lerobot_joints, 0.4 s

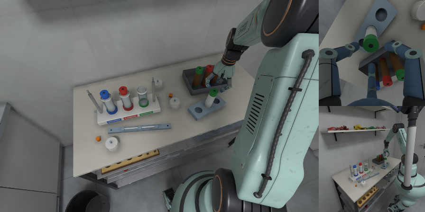R joints 32 26 100 4 48 -49, 424 -262 202, 1 0 -100, 97 26 1, 58, tips 0 -37 147, 32 19 146, -32 18 147. Torso joints 305. Base. Head -19 55. Camera 37 187 747, 54 -19 -82, -33 -95 0
{"j1.pos": 31.6, "j2.pos": 26.3, "j3.pos": 100.4, "j4.pos": 4.2, "j5.pos": 48.2, "j6.pos": -49.1, "grip.pos": 41, "thumb_x.pos": 0.0, "thumb_y.pos": -37.2, "thumb_z.pos": 146.7, "index_x.pos": 32.2, "index_y.pos": 18.6, "index_z.pos": 146.3, "middle_x.pos": -31.9, "middle_y.pos": 18.3, "middle_z.pos": 146.8, "t1.pos": 305.0, "forward.pos": 0.0, "left.pos": 0.0, "turn_left.pos": 0.0, "pan.pos": -19.1, "tilt.pos": 55.0}

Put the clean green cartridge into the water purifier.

{"j1.pos": 31.8, "j2.pos": 26.0, "j3.pos": 101.0, "j4.pos": 4.0, "j5.pos": 48.3, "j6.pos": -49.2, "grip.pos": 41, "thumb_x.pos": 0.0, "thumb_y.pos": -37.8, "thumb_z.pos": 146.6, "index_x.pos": 31.8, "index_y.pos": 18.4, "index_z.pos": 146.2, "middle_x.pos": -31.8, "middle_y.pos": 18.2, "middle_z.pos": 146.8, "t1.pos": 305.0, "forward.pos": 0.0, "left.pos": -0.1, "turn_left.pos": 0.0, "pan.pos": -19.1, "tilt.pos": 55.0}
